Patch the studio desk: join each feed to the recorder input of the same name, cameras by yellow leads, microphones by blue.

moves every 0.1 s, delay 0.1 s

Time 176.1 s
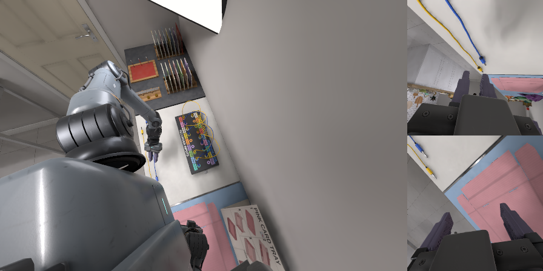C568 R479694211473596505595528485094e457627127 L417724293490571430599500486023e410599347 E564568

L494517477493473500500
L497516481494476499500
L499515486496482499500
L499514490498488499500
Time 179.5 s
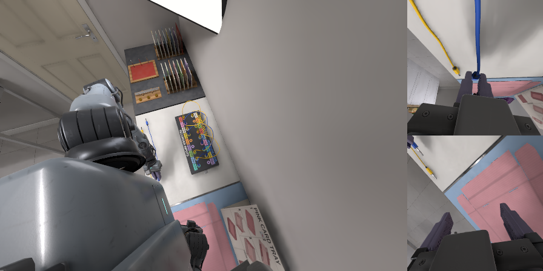C568 R479694211473596505595528485094e457627127 L428732268516581444599486507014e401609336 E564568

L534487501524514492500
L537488501524514491500
L539489502524514491500
L541491504525514492500
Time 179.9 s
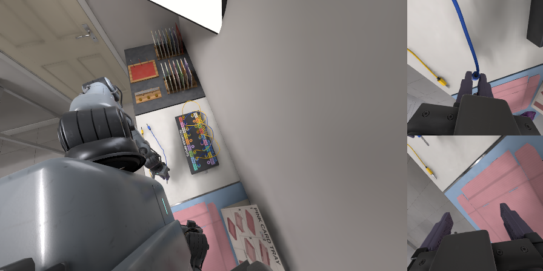C568 R479694211473596505595528485094e457627127 L443726269518594472595476479014e401607337 E564568

L542492505525514492500
L542493505525514492500e506534474
L541494506525513493500e511540468
L541495508525514493500
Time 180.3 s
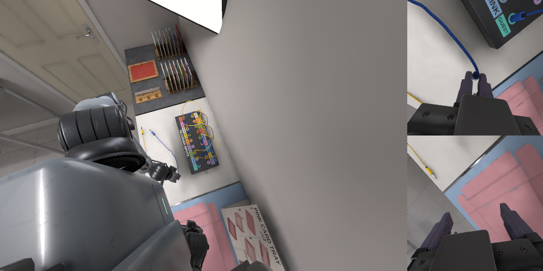C568 R479694211473596505595528485094e458627127 L462722271526596503585479451014e402618329 E564568

L540496509526515492500
L539496511526515491500
L540496513524514491500e511525465
L543498521518511493500e504514475
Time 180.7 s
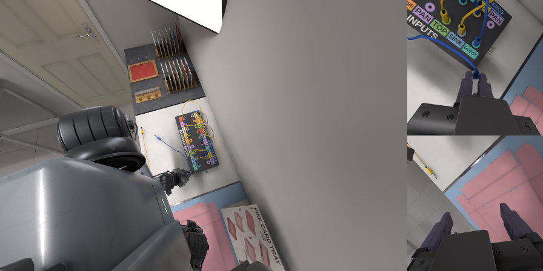C568 R479694211473596505595528485094e458627127 L479720275540587530569492428014e409634314 E564568

L545500528512508495500e508507493
L545501532e516503509
L541501531e518501516
L532501525e515499514
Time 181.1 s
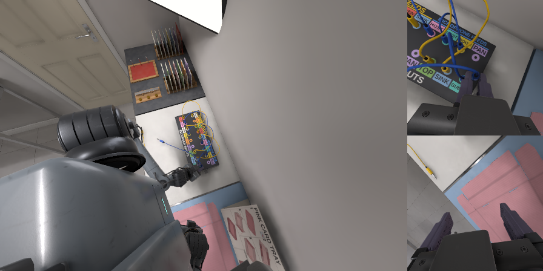C568 R479694211473596505595528485094e457627127 L498720288548579538562500422014e414638309 E564568

L524501519e511499510
L515501511e507499506
L508501505
L503500502
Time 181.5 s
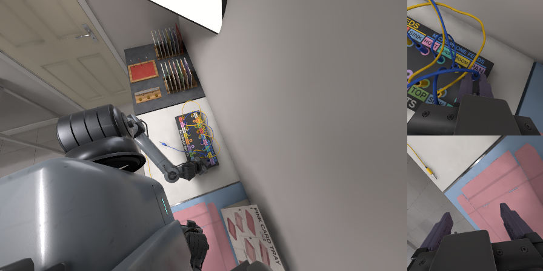C568 R479694211473596505595528485094e457627127 L507721295548579538562500422014e419638314 E564568

L501500501501500500500
hold
hold
L499503501
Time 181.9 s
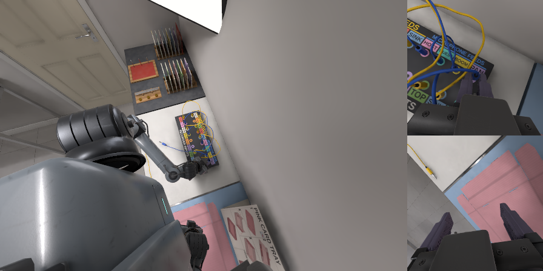C568 R479694211473596505595528485094e457627127 L508721295548579539562500422014e419638314 E564568

L499507501
L499509501
L500510500
L500511499
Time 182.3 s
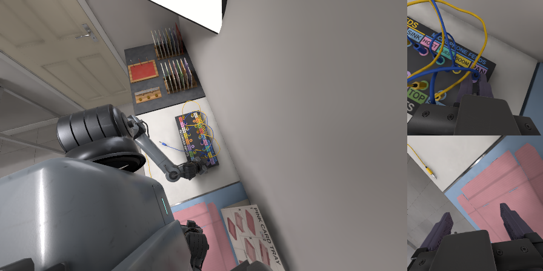C568 R479694211473596505595528485094e457627127 L507724296548579539562500422014e419639314 E564568

L500511500
L500511500
L500511500
L500511500
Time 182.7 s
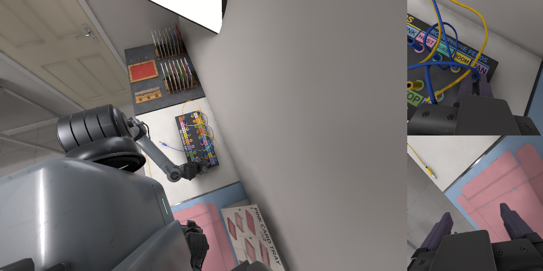C568 R479694211473596505595528485094e457627127 L507729295548579539562500422014e420640312 E564568

L500511500
L500513500
L500513500499501501500
L500512500
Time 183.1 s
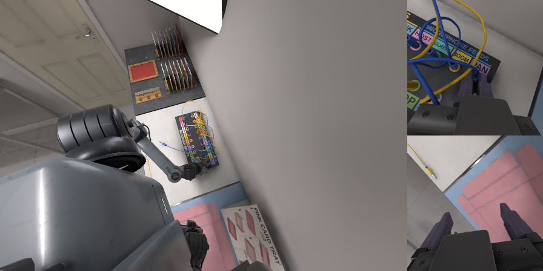C568 R479694211473596505595528485094e458627127 L507732295549578539562500422015e421641310 E564568

L499511500
L499511500
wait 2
L499505500499500501500
L499500500500500500510
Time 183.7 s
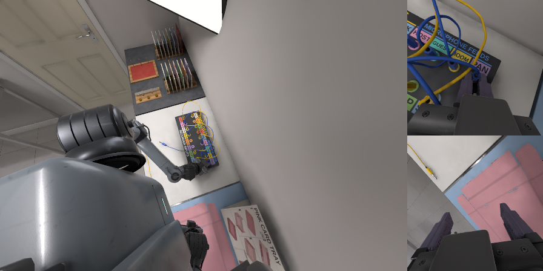C568 R479694211473596505595528485094e458627127 L507733296550577539562500422014e421641310 E564568

L500499500500500500509
L500499500e502498504
hold
L499498500
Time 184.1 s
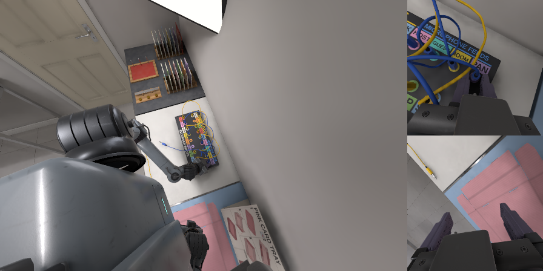C568 R479694211473596505595528485094e457627127 L507732295550577539562499421023e421641310 E564568

L493489495
L486478491
L479472488499502503500
L475471488499505507500
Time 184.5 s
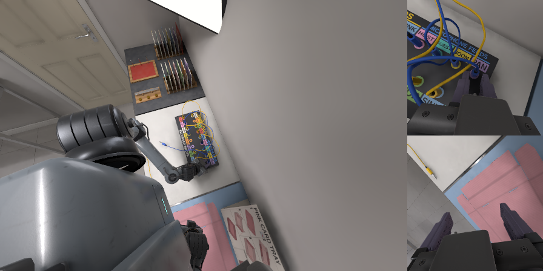C568 R479694211473596505595528485094e457627127 L505727294550577539562499422023e419639311 E564568

L471478495499509513500
L468488504499513520500
L466495512499514523500e493474535
L465499515499514523500
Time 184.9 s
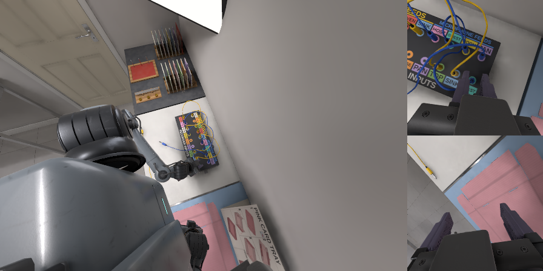C568 R479694211472596505595528485094e457627127 L492718291539587531550509414023e412632320 E564568

L465501517499513522500e482474519
L465502518500512522500e472481500
L466503518500512521500e467489484
L468504519499511519500
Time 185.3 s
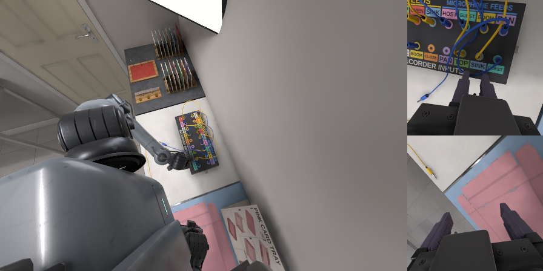C568 R479694211472596505595528485094e457626127 L477717298513596525527521406023e404621328 E564568

L466505521499511520500
L463507524498512522500
L462509527498513524500
L462511527497514524500
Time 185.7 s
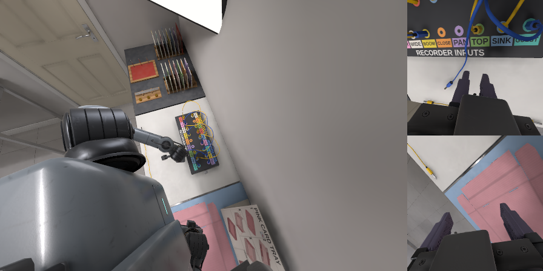C568 R479694211472596505595528485094e457627127 L462720307488597523503523403023e392623310 E564568

L465511526496514524500
L468512525497514524500
L473514523497514523500
L478514521498513521500
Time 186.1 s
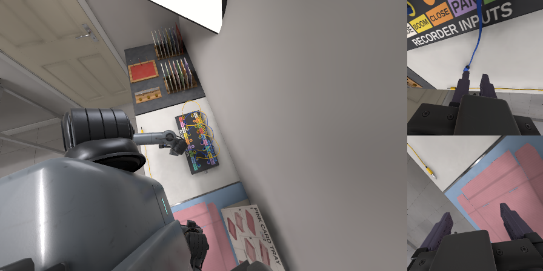C568 R479694211473596505595528485094e457627127 L445725318459588523476514404023e394632295 E564568

L483514516499512519500
L487514511500509514500
L492512507500506509500
L496506503
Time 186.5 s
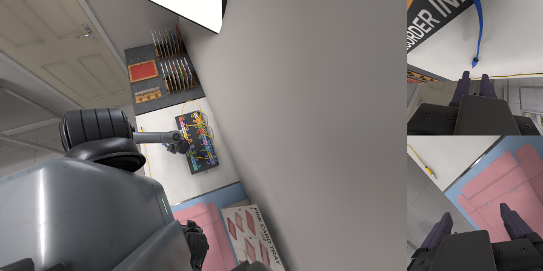C568 R479694211473596505595528485094e458627127 L436731325440574530457502410023e403636301 E564568

L499502501500501501500
L500500500
hold
hold
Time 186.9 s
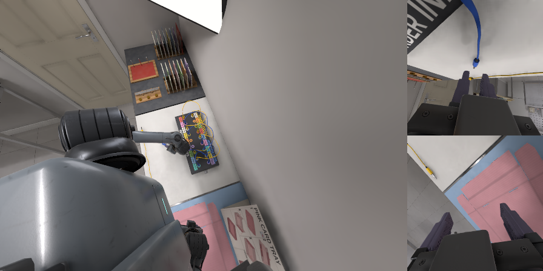C568 R479694211473596505595528485094e457627127 L435733326438572532454500411023e405636303 E564568

L499501500
L493507503
L487513507
L483517509500501501500
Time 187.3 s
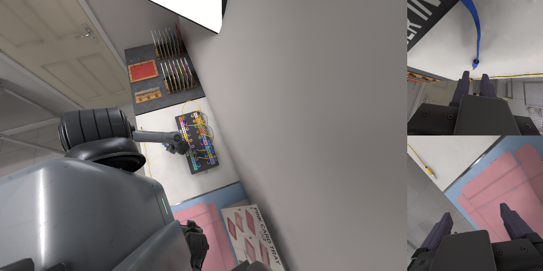C568 R479694211473596505595528485094e457627127 L433735327438572532454500411023e405636305 E564568

L483519509
L486518507
L489516505
L493512503
